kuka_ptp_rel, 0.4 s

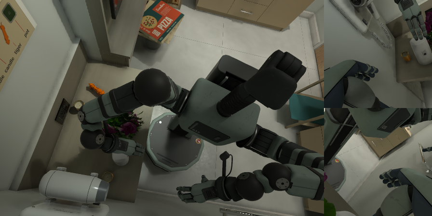R joints 158 3 -45 120 -71 -59 -96, 315 -263 269, 0 1 -100, -28 96 1, 81, tips 12 -15 101, 18 94 101, 3 95 103, -11 95 100. L joints 157 33 70 129 39 -22 -11, 339 -1 357, -11 -13 -99, -77 64 0, 81, tips 13 10 103, 18 -89 104, 3 -89 105, -11 -90 102. Torso joints 681. Base. Camera 391 -196 1007, -37 -2 -93, -42 90 14

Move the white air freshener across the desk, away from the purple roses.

R: PTP_REL {A1 -11.00, A2 4.38, A3 5.36, A4 -9.92, A5 4.39, A6 -2.49, A7 -11.71}
L: PTP_REL {A1 0.16, A2 0.12, A3 0.11, A4 0.22, A5 0.03, A6 -0.02, A7 0.18}
